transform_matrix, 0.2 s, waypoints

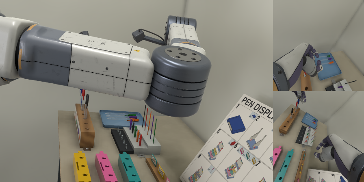R 577 -55 1003, 0 0 -100, 52 85 0, 3, tips 15 34 124, 16 60 125, 6 44 74, -10 40 66, -21 39 60. L 556 338 951, 74 -22 -64, -29 -96 0, 3, tips 18 -34 106, 18 -60 108, 7 -44 74, -10 -41 65, -22 -39 59. Camera 12 -866 1245, 50 84 -23, 87 -48 13
right matrix: -0.855 0.519 -0.002 0.577 0.519 0.855 -0.002 -0.055 0.001 -0.003 -1.000 1.003; gripper: 0.003; thumb: 0.015 0.034 0.124; index: 0.016 0.060 0.125; middle: 0.006 0.044 0.074; ring: -0.010 0.040 0.066; little: -0.021 0.039 0.060
left matrix: 0.610 -0.293 0.736 0.556 -0.191 -0.956 -0.223 0.338 0.769 -0.004 -0.639 0.951; gripper: 0.003; thumb: 0.018 -0.034 0.106; index: 0.018 -0.060 0.108; middle: 0.007 -0.044 0.074; ring: -0.010 -0.041 0.065; little: -0.022 -0.039 0.059

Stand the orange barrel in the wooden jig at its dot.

right matrix: -0.855 0.519 -0.003 0.577 0.519 0.855 -0.001 -0.055 0.002 -0.002 -1.000 1.003; index: 0.015 0.060 0.125; middle: 0.006 0.043 0.074
left matrix: 0.731 -0.298 0.614 0.587 -0.236 -0.955 -0.181 0.336 0.640 -0.013 -0.768 0.945; ring: -0.010 -0.040 0.066
